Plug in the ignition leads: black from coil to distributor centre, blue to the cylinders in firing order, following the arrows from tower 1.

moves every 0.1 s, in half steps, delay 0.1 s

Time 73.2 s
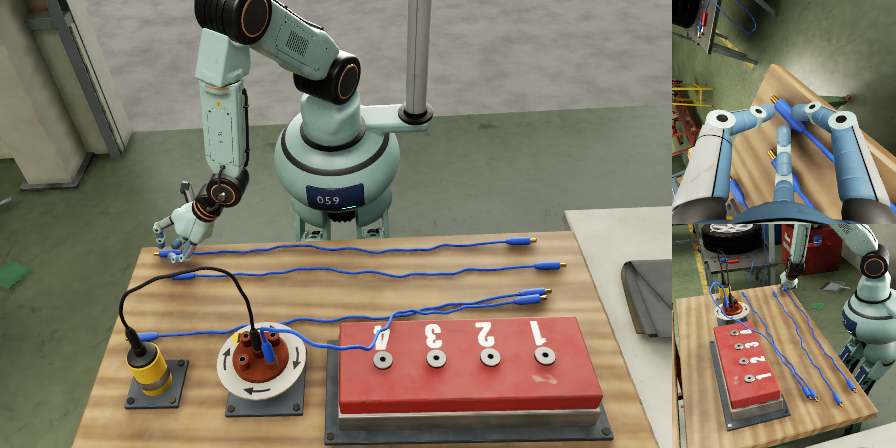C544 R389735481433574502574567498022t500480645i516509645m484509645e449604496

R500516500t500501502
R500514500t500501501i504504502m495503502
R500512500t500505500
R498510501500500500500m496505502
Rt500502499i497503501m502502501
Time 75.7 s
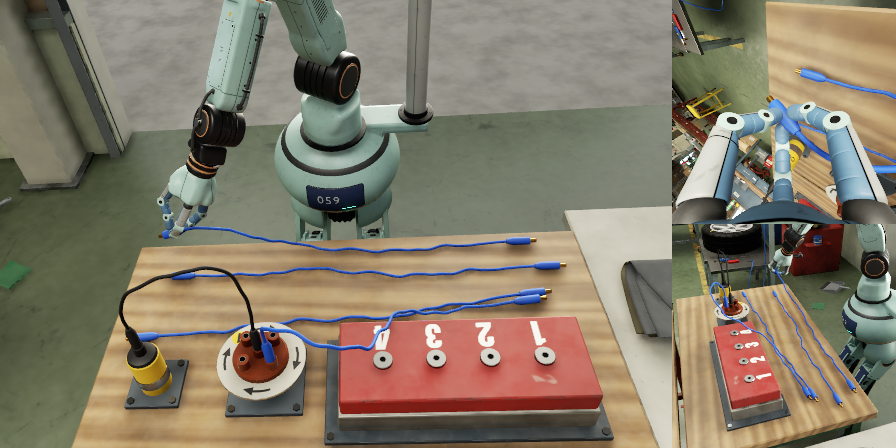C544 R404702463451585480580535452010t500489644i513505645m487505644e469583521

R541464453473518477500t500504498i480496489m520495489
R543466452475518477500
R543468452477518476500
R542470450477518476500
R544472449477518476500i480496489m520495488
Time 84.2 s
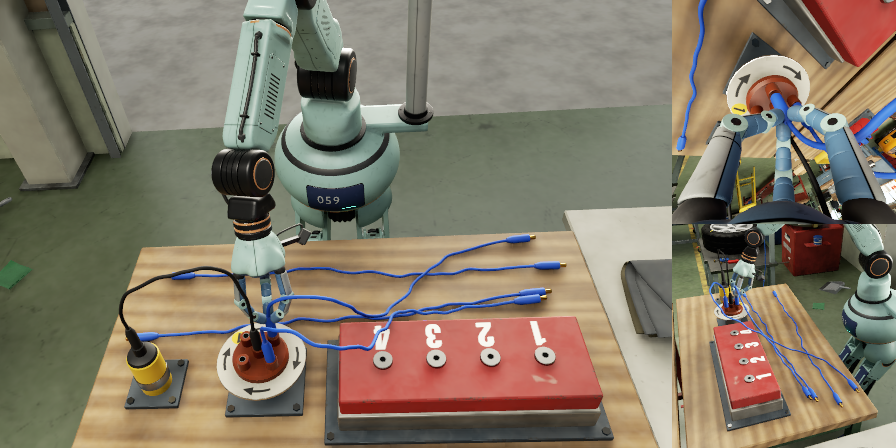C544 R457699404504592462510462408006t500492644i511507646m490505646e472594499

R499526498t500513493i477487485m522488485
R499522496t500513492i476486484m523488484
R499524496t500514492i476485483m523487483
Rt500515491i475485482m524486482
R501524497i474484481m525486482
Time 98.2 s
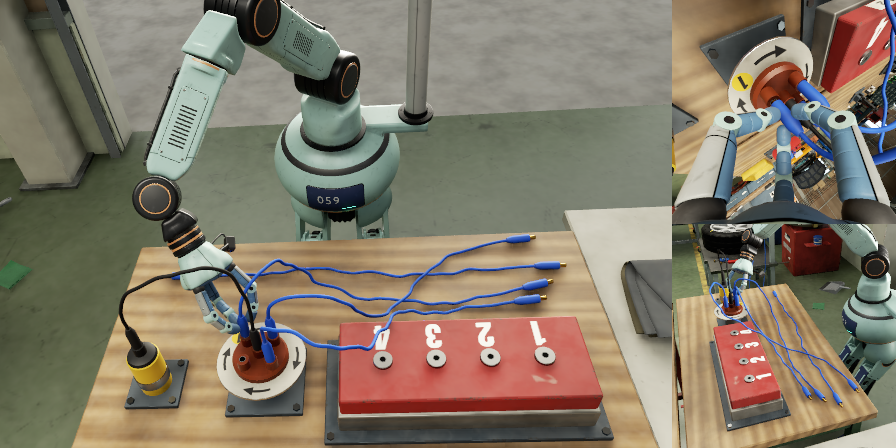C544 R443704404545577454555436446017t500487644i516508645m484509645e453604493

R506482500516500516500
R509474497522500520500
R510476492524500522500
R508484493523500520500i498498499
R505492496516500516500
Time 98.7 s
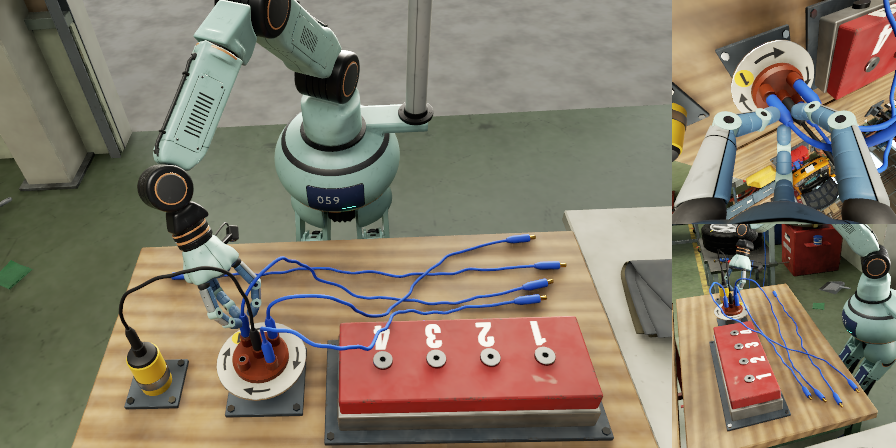C544 R445699404533588467563453438017t500486644i516509645m485508645e458602494

R501498497507500508500
Rt500497500i499500500
Rt500495502i501502502m498501501
Rt500500502i499501502m501499501
Rt500501502m502499501
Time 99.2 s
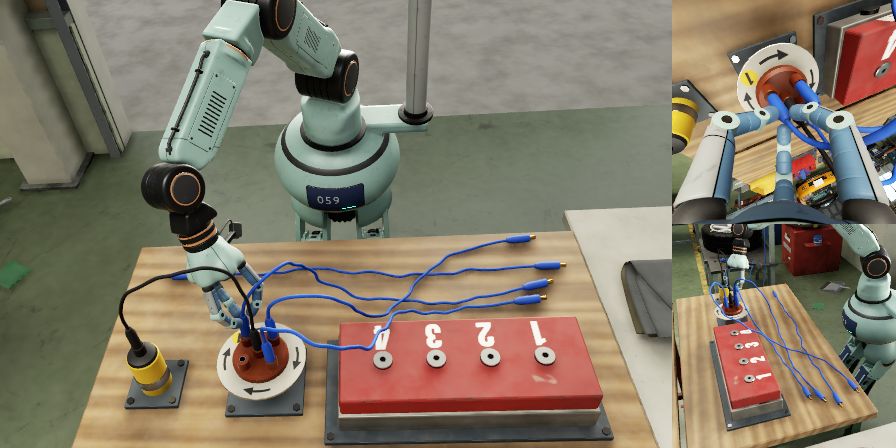C544 R445698403527593474566463435017t500484645i515507645m485508645e460602492

Rt500503501i497499501
Rt500504500i496498500m503498500
Rt500505500i496498500m504498500
Rt500505500i495497500
Rt500504498i494497497m505497497
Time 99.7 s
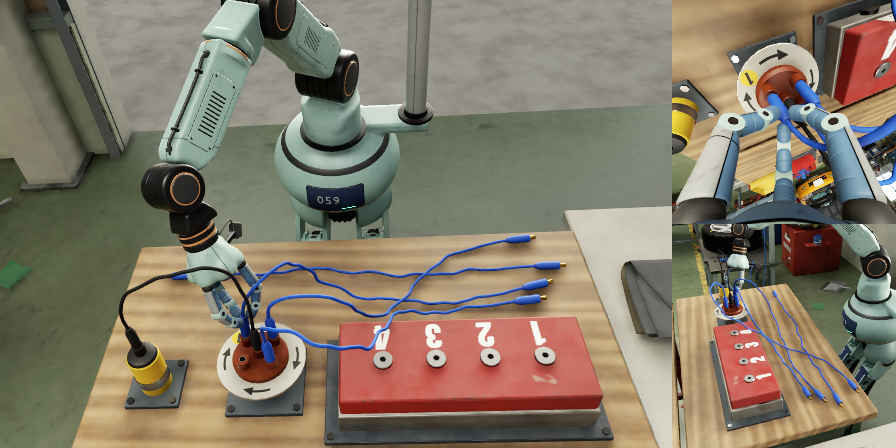C544 R445698403527593474566462435011t500487647i512507647m488507647e460602492

Rt500507497i491495495m508495496
Rt500507496i490494494m509494495
Rt500508496i490494494m510494495
Rt500507497i490495495
Rt500505498i492496496m508496496
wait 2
R497502499
R496502499
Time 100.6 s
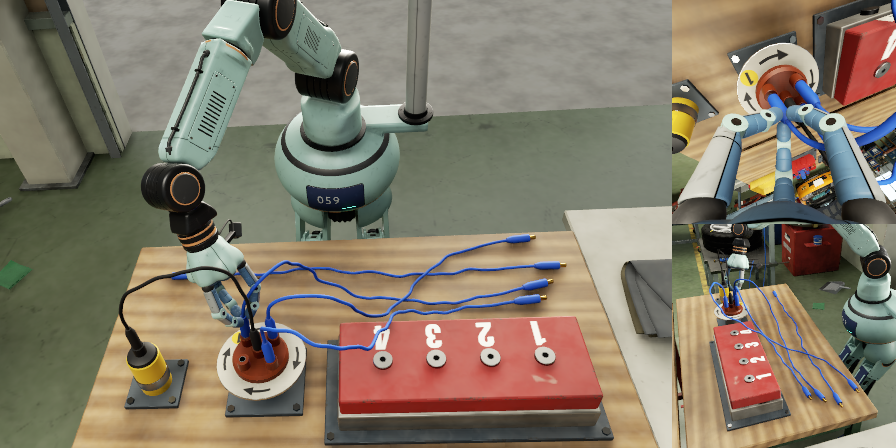C544 R445698404527593474566463435008t500490646i511505647m489506646e460602492

R494504500
R494508500t500507497i490495495m510495495
R497514499i489494494m511494494
R499520498t500508496i488493493m512493493
R500524500t500508496i487492493m513492493
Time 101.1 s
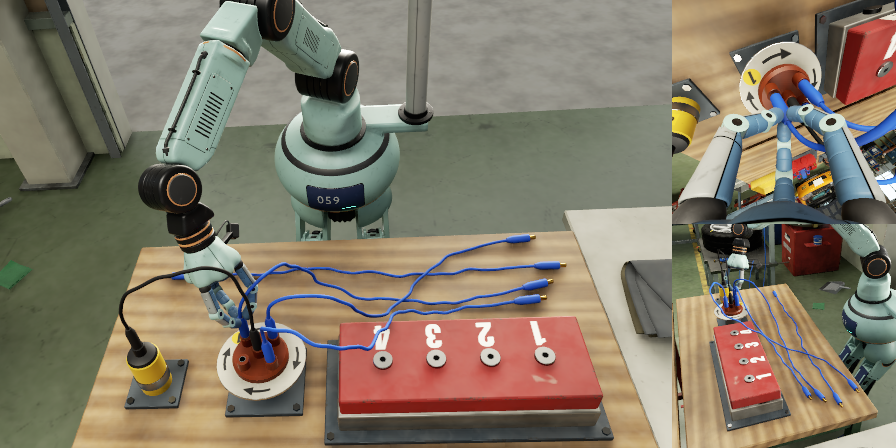C544 R444699403527593473566462435007t500491646i511506646m489507646e460603492

R500528500t500508496i486492492m514491492
R501526497i484493491m516491491
R503526495t500506497i483492491m517491491
R503526495t500507497i482491490m518490490
R501526497t500507496i481490489m519489489
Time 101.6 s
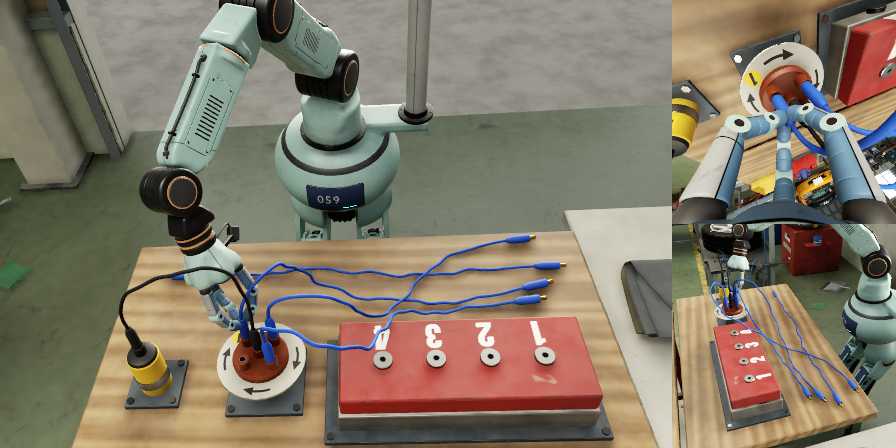C544 R444700403527592473566462435005t500496643i511505646m488507646e459603491

R503526501t500508495i480490488m520489488
Rt500508495i479489487m521488487
R504518499t500509495i478488487
R503502497t500510494i477489486m522488486
R503496495t500511494i476488485m523487485
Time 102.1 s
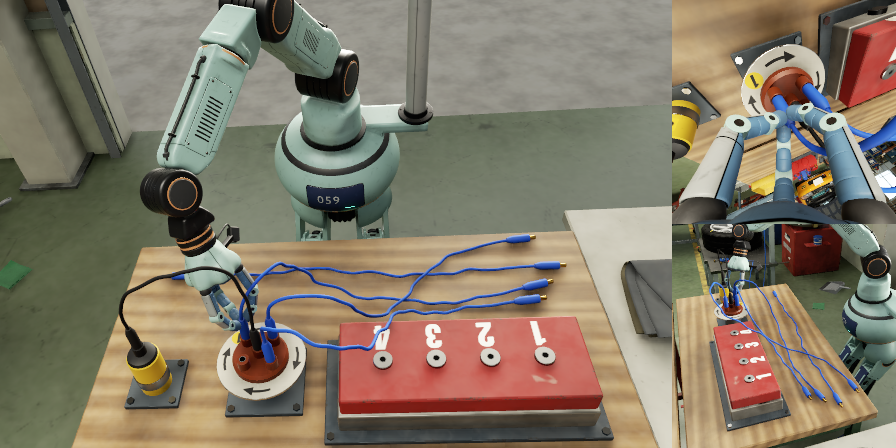C544 R444701404527592473566462435004t500496643i511504646m488506646e459603492

R503492495t500512492i475488483m524487484
R501492497t500514491i474488482m525487483
Ri473489481m526488482
hold
Rt500513492i472491481m526490482
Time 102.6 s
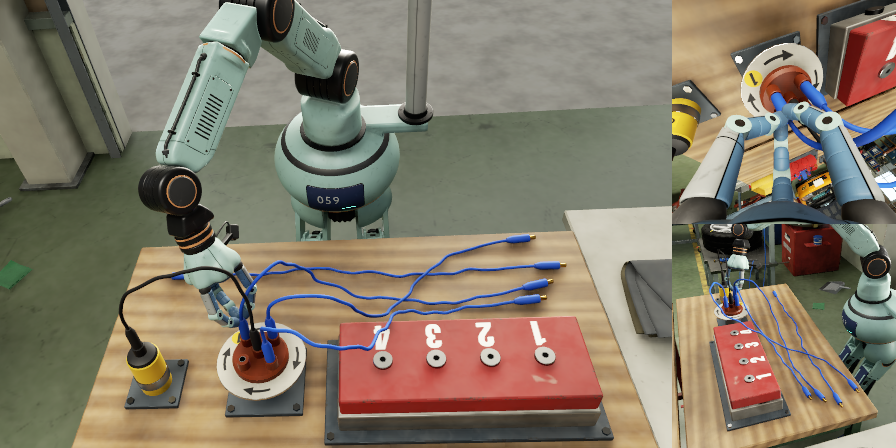C544 R444700404527593474566462435000t500497643i511499646m489501645e459603492

Ri473489480m526489481
R501500497t500506495i480493486m519493487
Rt500492501i496502496m504502497
R500500500t500481504i509510501m491509501
R500500500t500480504i511511502m489510502
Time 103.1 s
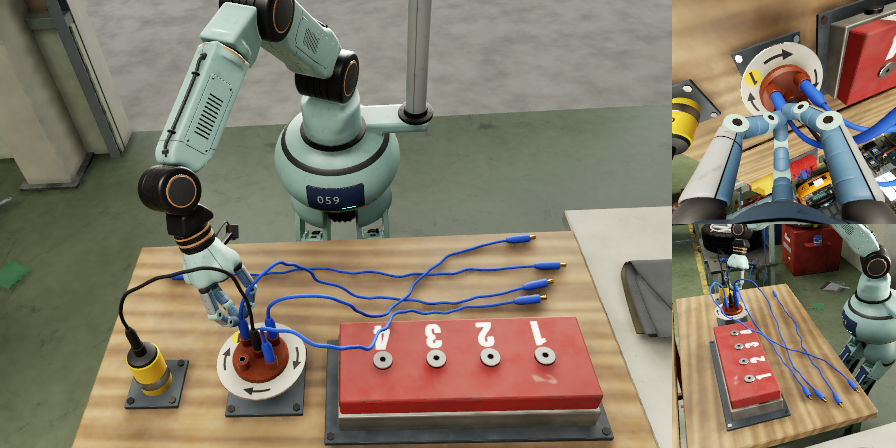C544 R444699404527593474566462435001t500495642i511499645m490501645e459603492

Ri511510502m489510502
Ri506508501m494505501
Ri502504500
R504500501i500502500
R506500500t500504500i496498500m504498500
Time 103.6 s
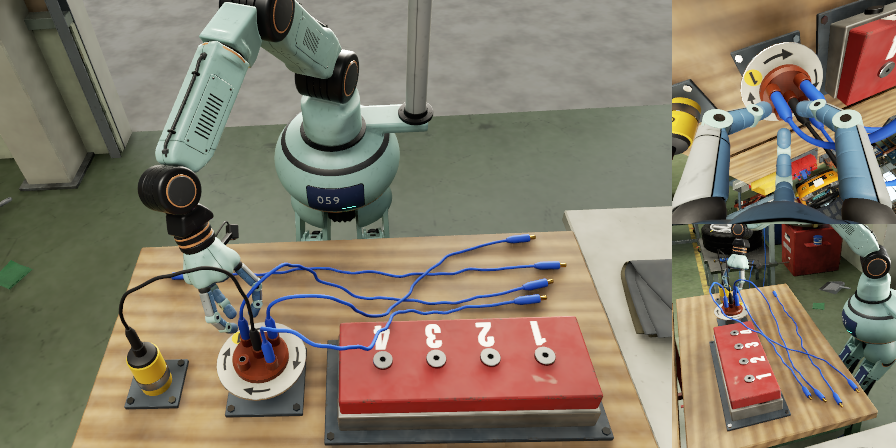C544 R444699404527593474566462435033t500475646i522512646m479512646e459603492

R506500500
Rt500504500i496498500m504498500
Rt500504500i496498500m504498500
Rt500504500i496498500m504498500
Rt500504500i496498500m504498500
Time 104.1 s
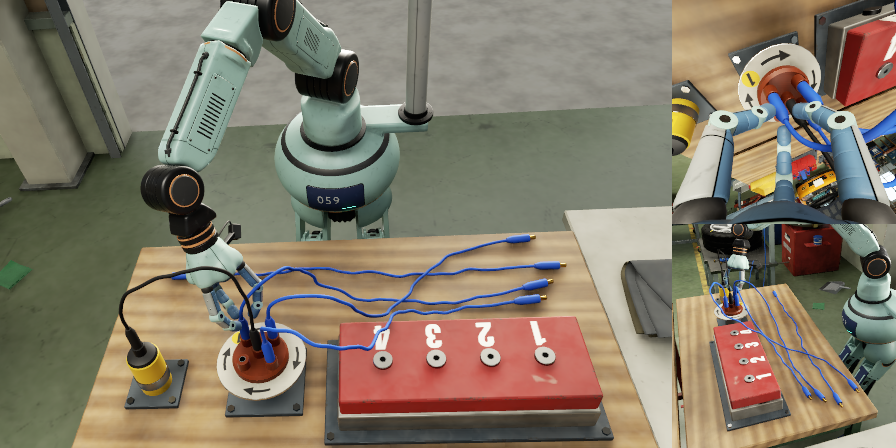C544 R445699404527593474566462435022t500481646i517509647m484510646e460603492

Rt500504500i496498500m504498500
Rt500504500i496498500m504497500
Rt500504500i496498500m504497500
Rt500504500i495498500m499500500
Rt500504501i495497500m499501500
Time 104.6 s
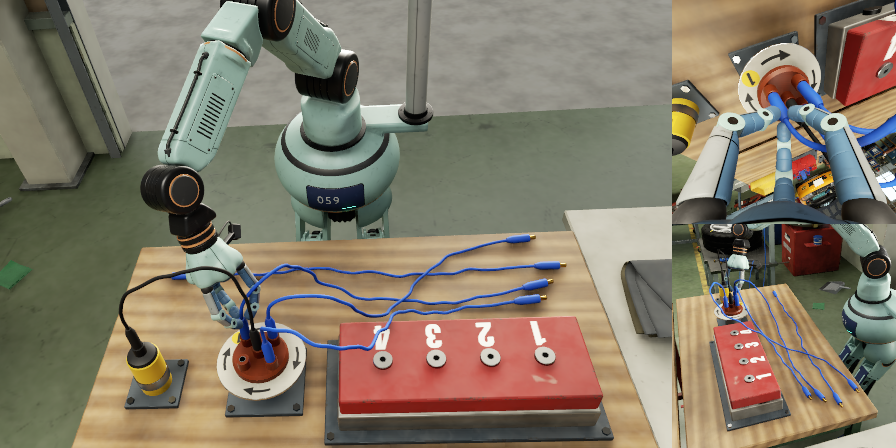C544 R445699404527593474566462435010t500487646i511506647m488507647e460603492

R500502500t500501500i499499499m502499499
Rt500507497i491494495m512493495
Rt500506497i492495495m511493496
Rt500506497i491495495m511494495
Rt500507496i490495494m511494494
Ri489494494m512493493
Rt500508496i488494493m513492493
Rt500508496i486493492m514492492
Rt500509495m515491491
Rt500510495i484492491m516491491
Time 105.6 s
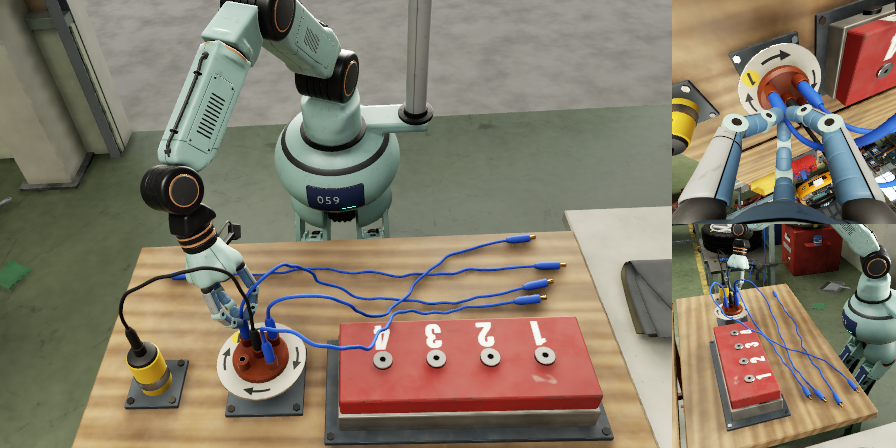C544 R445699404527593474566462435005t500491646i510504647m489506647e460603492

R499504498i484492490m517490490
R499510498t500511494i483491489m518490489
R500516500t500512494i482490488m519489488
R501518497t500512493i481490487m520488487
R503520495t500512493i480489487m521488486
R503520495t500513493i479488486m522487486
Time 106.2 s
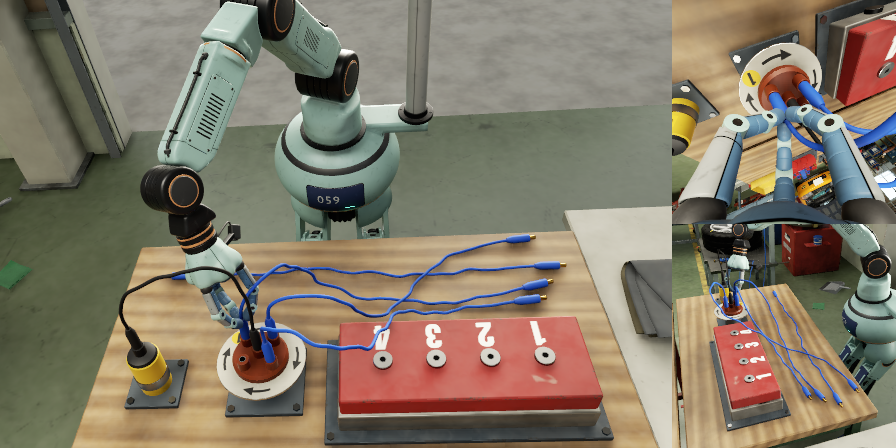C544 R444700404527593473566462435004t500492645i509505646m490506647e460603492

R501520497t500514492i478488485m523486484
R503520501i477487484
R503520503t500515491i476487483m524485483
R503514501i475486482m525485482
R503508497t500516490i475485481m526484481
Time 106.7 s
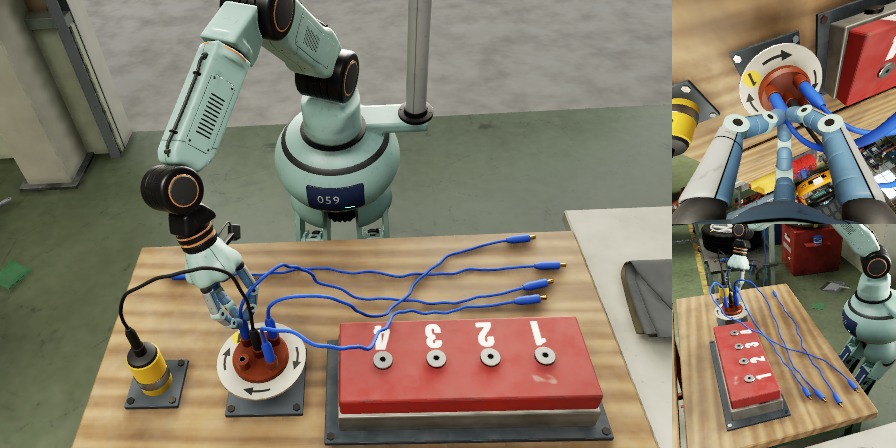C544 R444700404527592473566462435004t500493645i509505646m490507647e460603492

R503502497t500517489i474485480m527484479
R503498497t500518489i473485479m528484479
Rt500519488i472485478m529483478
R502498499i471485477m529483476
Rt500516490i475487482m526485481
Rt500517489i474487481m527485480
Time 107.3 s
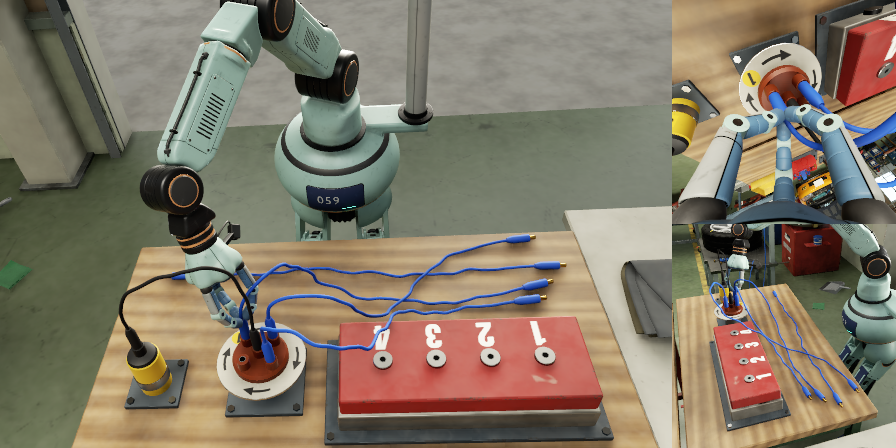C544 R444699404527593474566463435003t500492645i509503646m490505647e460603492

Ri474487480
Rt500512493i480490486m521488485
Rt500501498i493498495m508496494
Rt500492501i504504500m497502499
Rt500491502i505506501m496503500
Rt500491502i506506501m496504500
Rt500494501i507506501m495504501
R497488503t500497500i506505500m497502500
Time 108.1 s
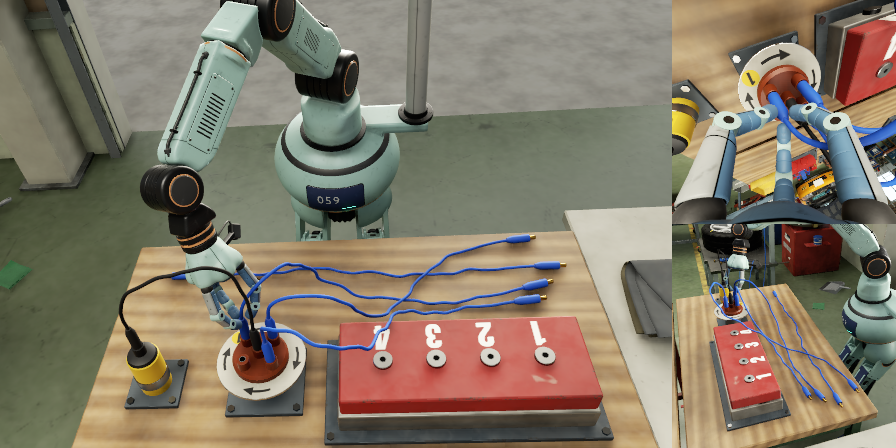C544 R445699403527593474566462435018t500482647i514508647m486508646e460603492

R494472506t500499500
R489454512
R483442518501500502500
R472440535498494513500i498498500
R460450551497488522500t500495500i502500500m496502500
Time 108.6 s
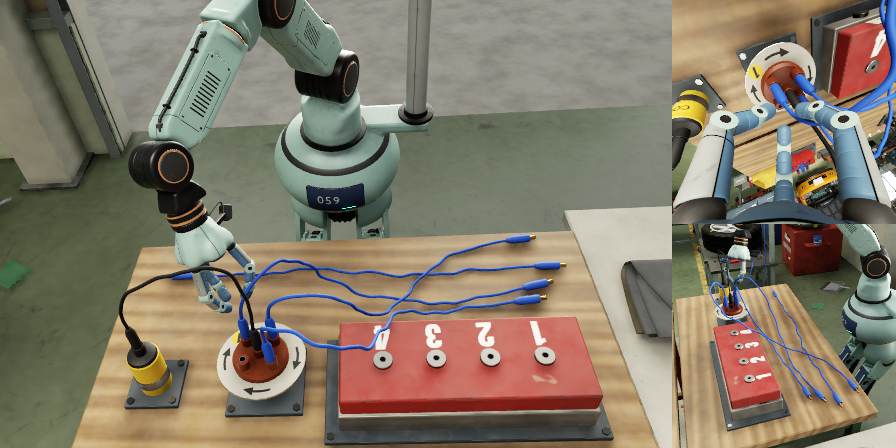C544 R441688407525593474567464435025t500480647i519512646m483510646e460599496

R457470561497484528500
R454492566498484532500
R456510565500484532500t500499500
R458518563500484532500
R461526561503486533500
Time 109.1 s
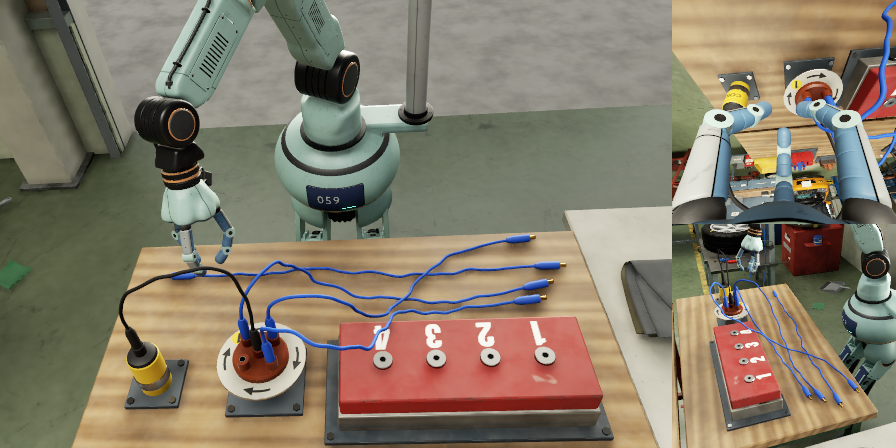C544 R429684424503596473583483447032t500476647i521512647m480512646e465589510

R465532560505486534500
R466538558509486533500
R468542555511486532500
R468544551511488532500
R472546549513488532500
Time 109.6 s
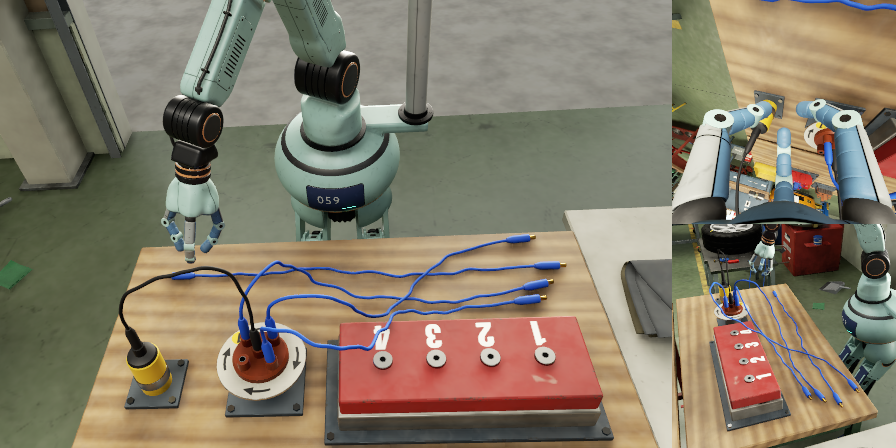C544 R419693438480595476590509458032t500476647i521512647m480512646e469585517

R473546547515488531500
R475548546516488530500
R476548542518490530500
R477548539518490530500
R477552537520490527500
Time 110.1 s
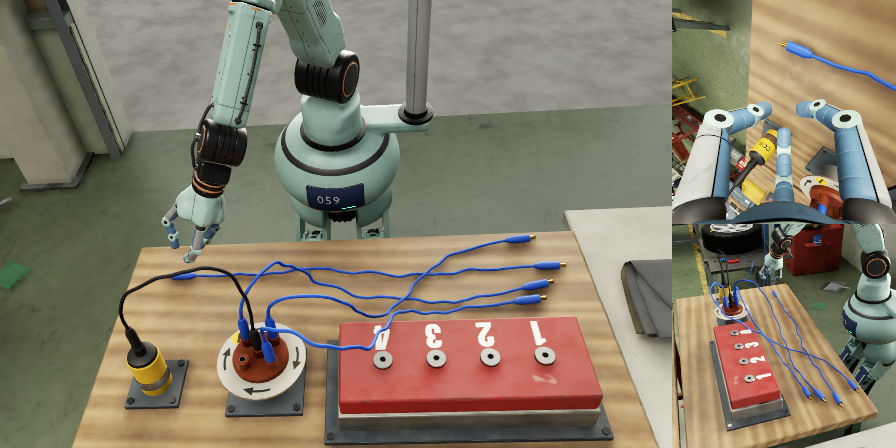C544 R412705451456589485588538472032t500476647i521512647m480512646e468586514

R477554537522490527500
R479556532523490526500
R480558530525490523500
R482558523522492520500
R483554518516494516500
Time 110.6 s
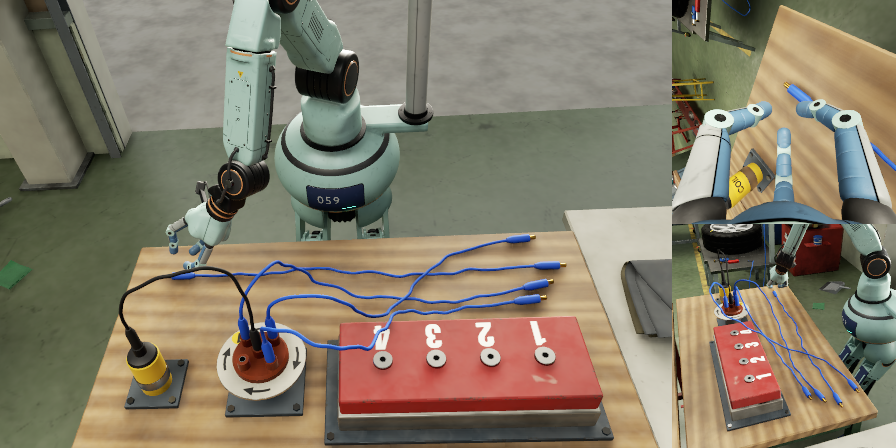C544 R405722463436577499577563493032t500476647i521512647m480512646e464595501

R487544511509498508500
R491532505
R494518502
hold
hold
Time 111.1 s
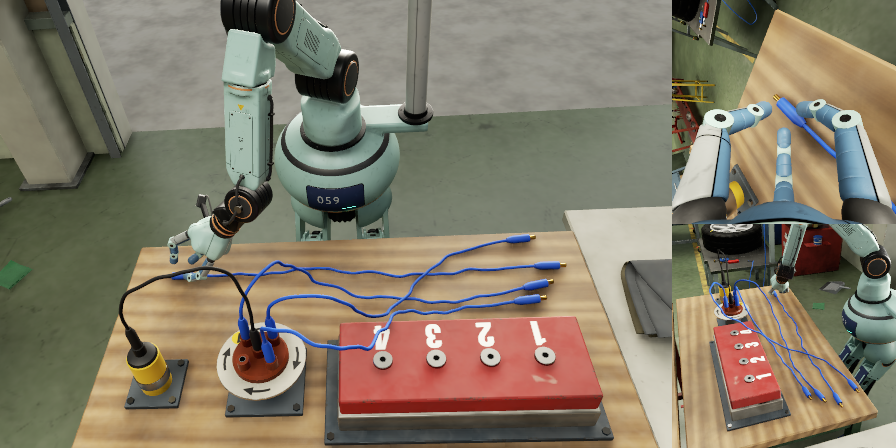C544 R402731465433574502574567497032t500476647i521512647m480512646e460603491

hold
R492512496t500502499i498499499m502499499
R487524492t500507498i492495497m508496497
R491526492503500501500t500503499i497498499m503498499
R497522497t500506498i492496497m507496497
R500520500t500502501i499500502m501500502
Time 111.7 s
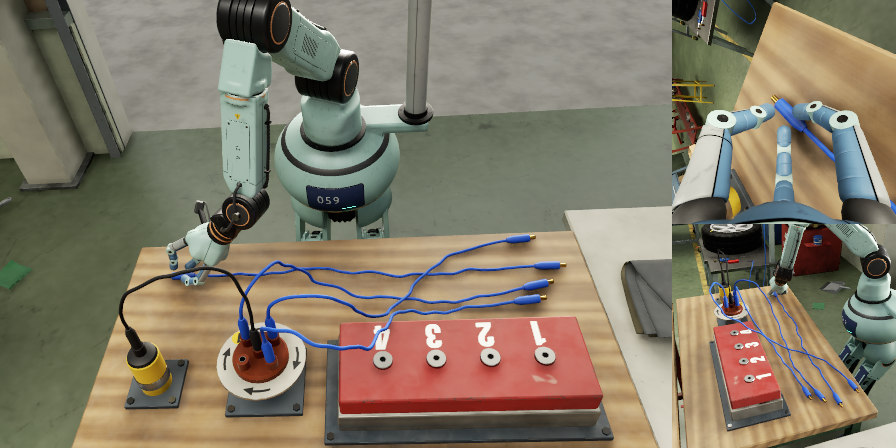C544 R400735464432574503574568498022t500480645i517509645m484509645e458607488

R501516502m500500502
R500512500t500501501i504503502m496503502
R500512500t500503500
Rt500504501
Rt500501499i498503501m501503501
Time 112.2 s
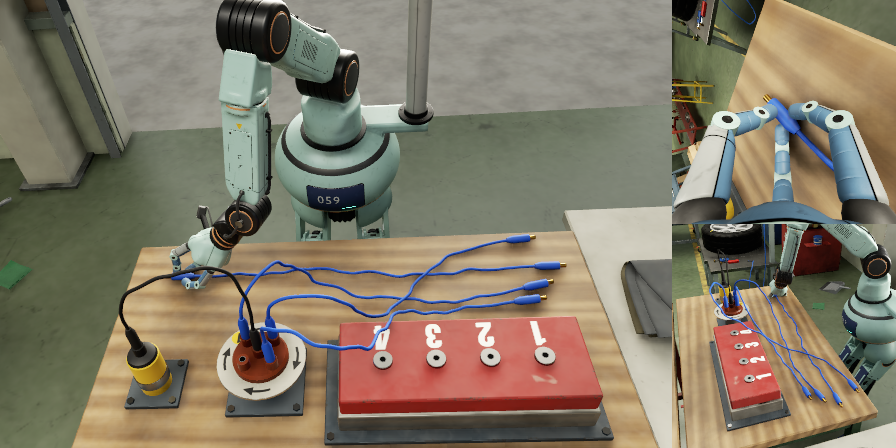C544 R401738464432573503573568498017t500483646i515505644m485505644e457609486

Rt500504497i494501499m505501499
Rt500504497
Rt500505498m505501499
Rt500506498i494501499m506501499
R498506501i493500498m507500498
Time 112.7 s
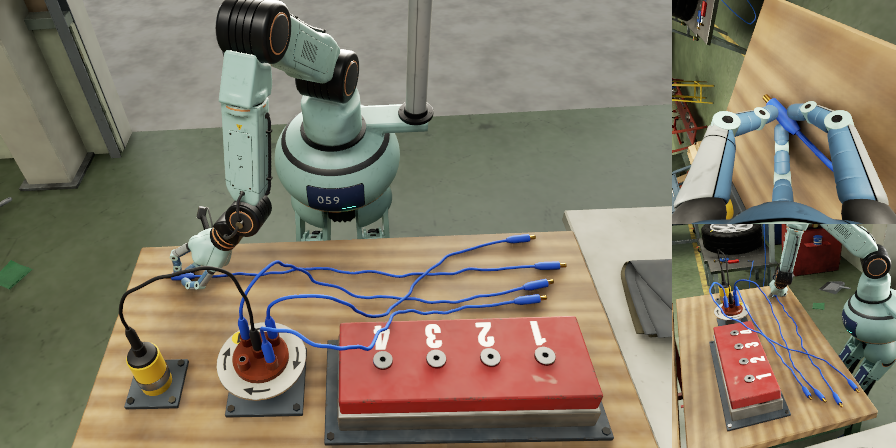C544 R401739464432573503573568498015t500484645i514505644m486505644e457610486

R498498501t500507497i492500497m508500497
R498488501t500508497i491499497m509499497
R498472501t500507497i490497496m511497496
R501454497i488495494m512495494
R505434490i486494493m514494493
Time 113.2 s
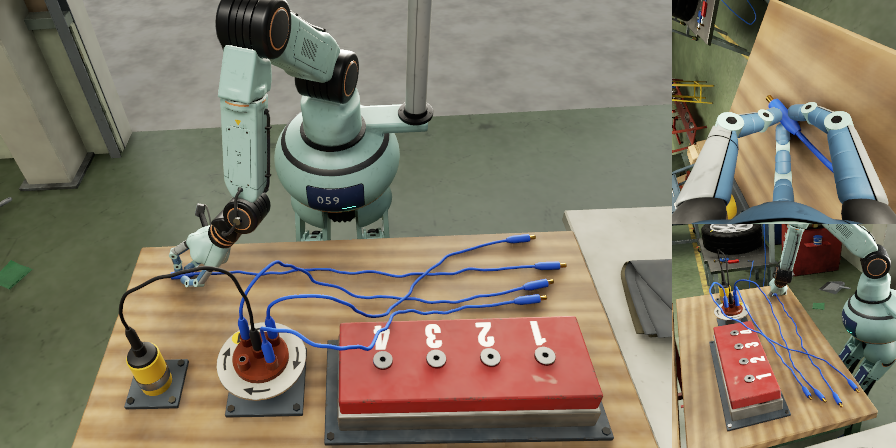C544 R400735464432573503573568498011t500489644i514506645m486506645e458607488

R506418481497500499500t500504498i485494492m515494492
R508416468491498491500i484495491m516494491
R511422458481498481500t500505497i483495490m517494490
R515434455477498476500t500506497i482494490m518493490
R516444453476496472500
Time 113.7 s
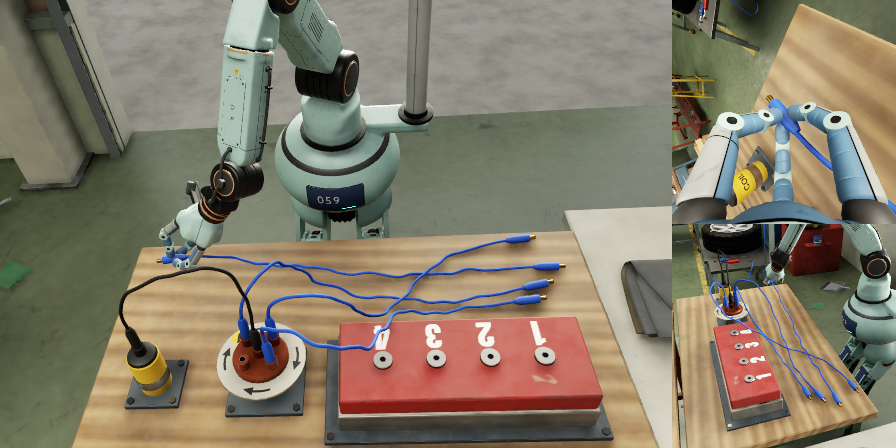C544 R403715456438578496578562494010t500490644i513505645m487505645e464593502

R516454454480496471500
R518460454482498470500t500505498i482495490m518494490
R519468456484498470500
R519472456485498469500i481495490
R521472455487498468500
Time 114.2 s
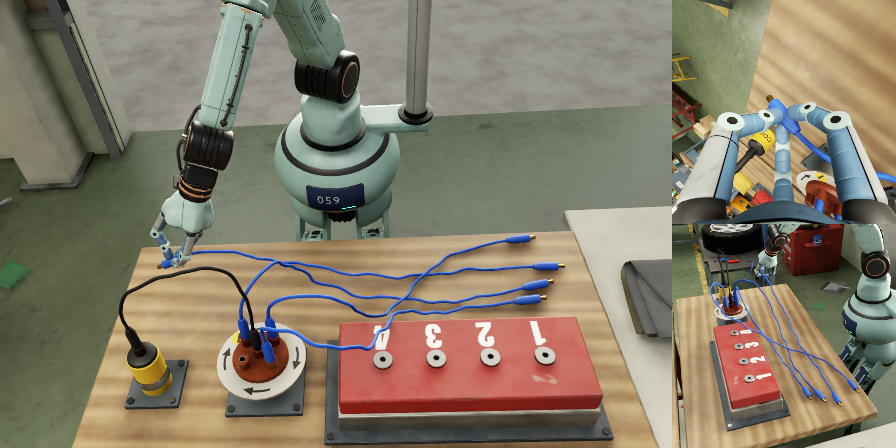C544 R408702443460589479591538486010t500490644i513505645m487505645e466587512

R523474450487496466500m519494489
R527474447488496464500t500504498i481495489
R528476444489498461500
R528478444493498460500i480496489
R530480444495498460500
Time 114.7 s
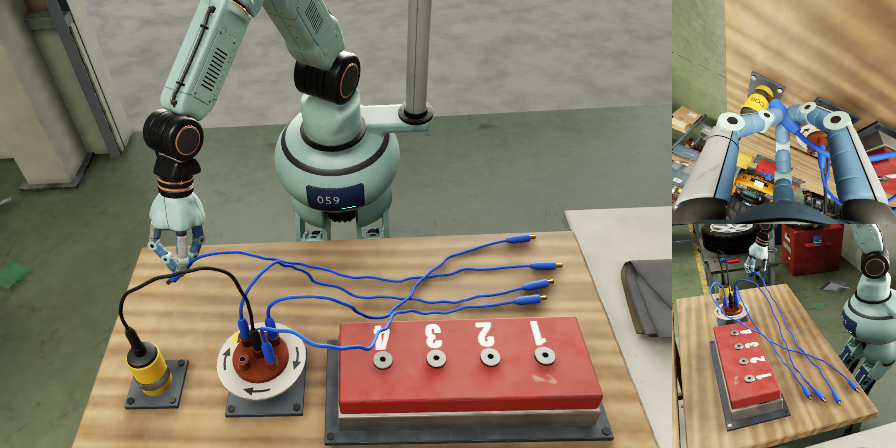C544 R415695429489594468599507485010t500490644i513505645m487506645e463589511

R532484443497498461500m519495489
R532486445501498460500
R534490444504498461500m520495489
R536494444506498460500t500503499
R538496443508498461500i480497489
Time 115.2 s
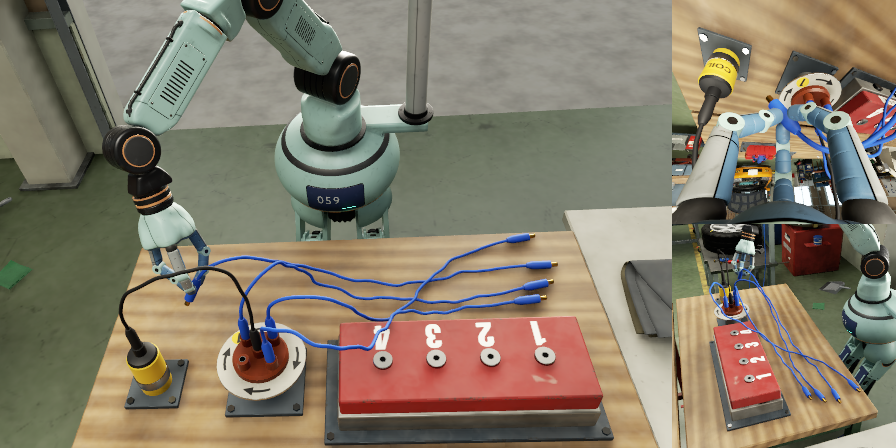C544 R424690414523592468595471486010t500490644i513506645m487506645e454598500

R539498441511498463500
R543502439513496462500m520495488
R545508439514496466500
R543516446514498472500
R541524453511498477500t500502499
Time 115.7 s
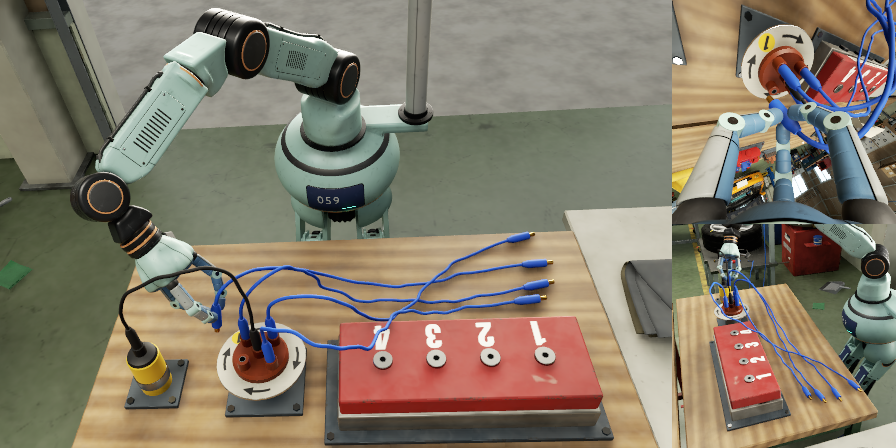C544 R436690398553582479581443483010t500490644i513506645m487506644e446618484

R525528473m519495489
R509528491501500496500i479498489
R502516499
hold
Rt500501500
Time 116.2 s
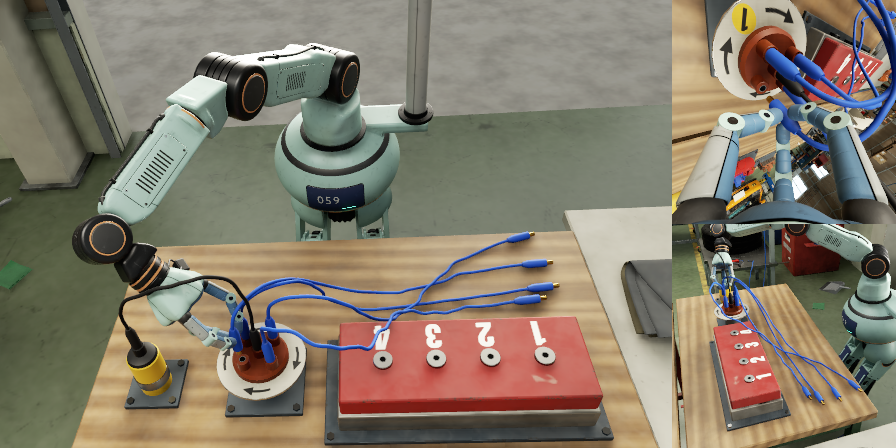C544 R443696391562577484574436481010t500490644i513506645m487506644e444631477

hold
R498502501502500499500
R494510506505500496500m520495488
R489518510507500496500
R493518504i479498488
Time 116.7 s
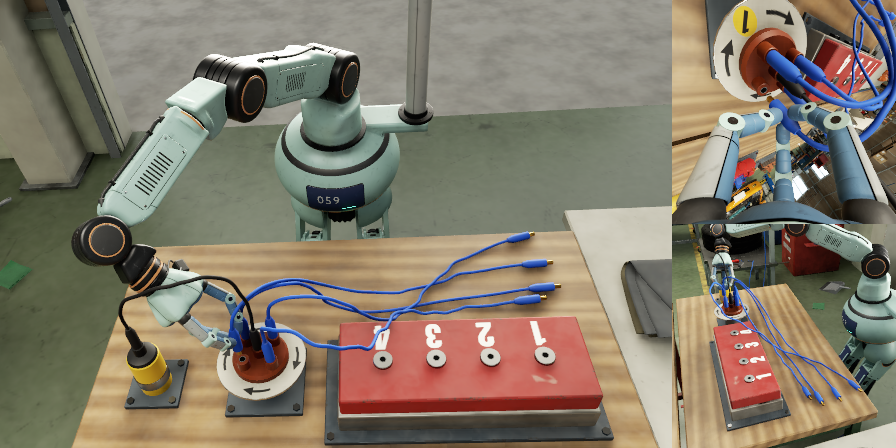C544 R442697392563576485574435480010t500490644i513506645m487506644e444632477

R503514497
R510512492
R509512491
R504510494
R501508497
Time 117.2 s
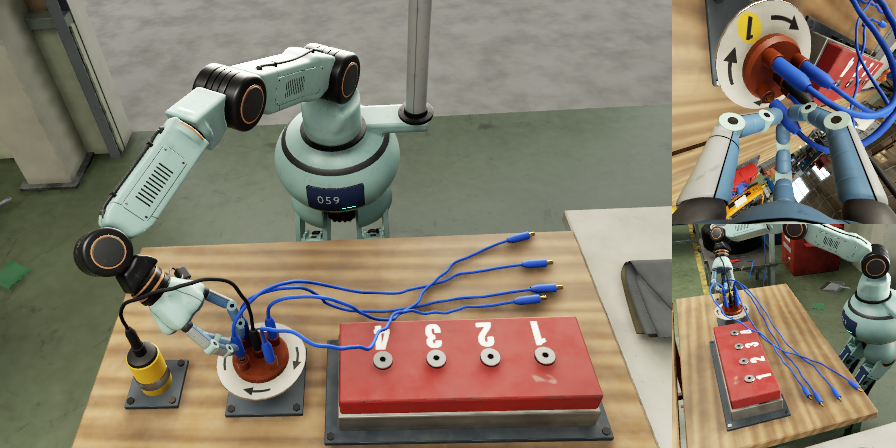C544 R443701391563576486573435479010t500490644i513506645m487506644e443635475

R498508501
R498508501
R497508503
R497508503m520495489
R498508501
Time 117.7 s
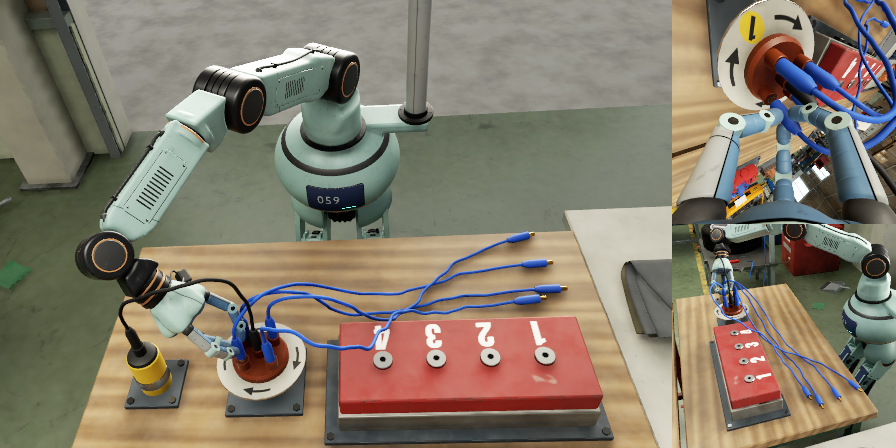C544 R442703391564576486573435479010t500490644i513507644m487507644e443636475

R502508499m520495488
R502508499t500499500
hold
hold
Ri479496489
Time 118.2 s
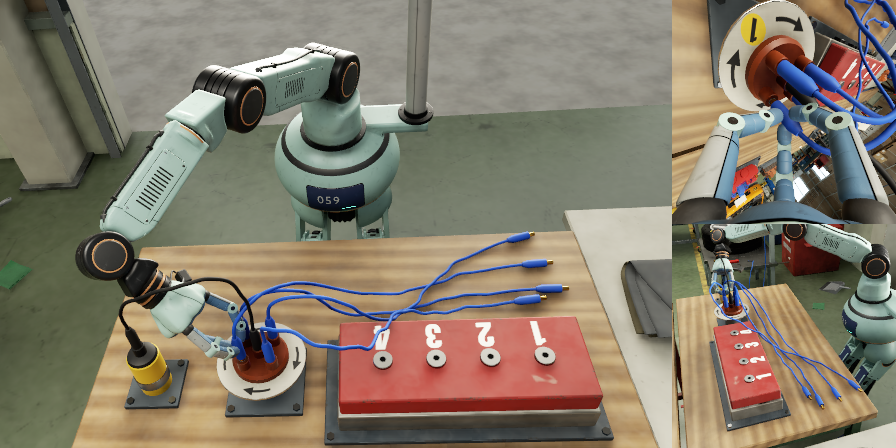C544 R442703391564576486573435479011t500490644i513507644m487508644e443636475

Rm520494489
R501508497
R503510497
R499512498t500501500
R496510501
hold
R502506499
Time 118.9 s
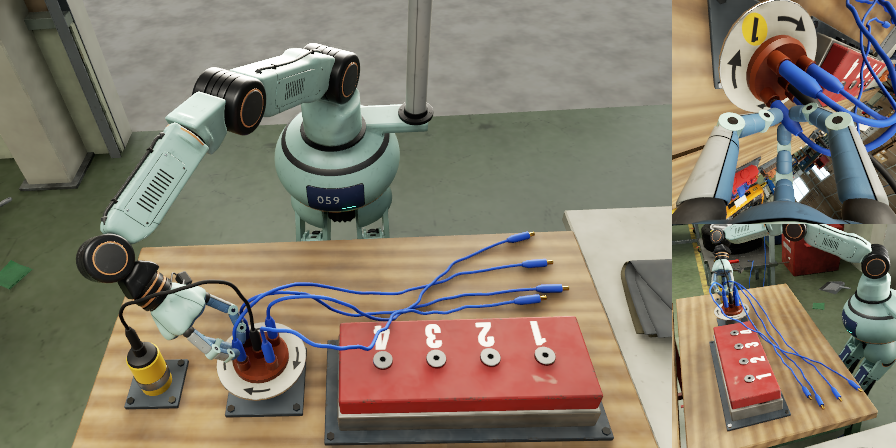C544 R442704391564576486573435479011t500490644i513507644m487508644e443637475

hold
hold
hold
Ri489497495m511497495
Ri499500500m501500500
Rt500498500i502501500m498501500
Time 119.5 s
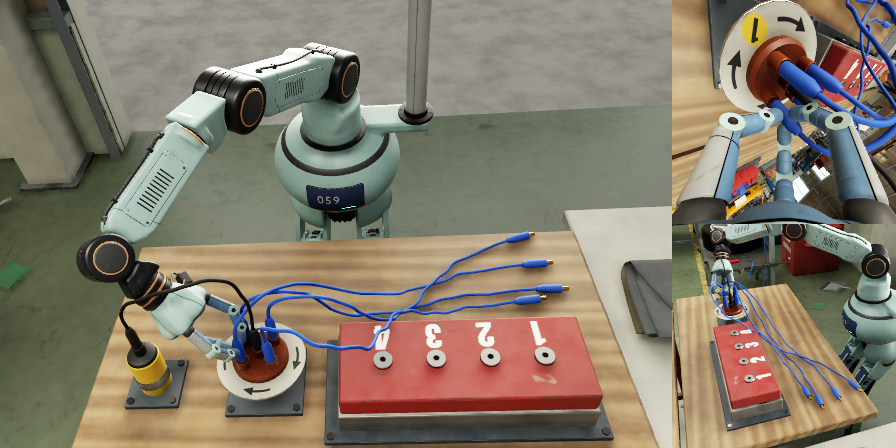C544 R442704391564576486573435479011t500490644i513507644m487508644e443636475

R500506500t500497500
hold
hold
R501496502501500504500
R503486503503500514500
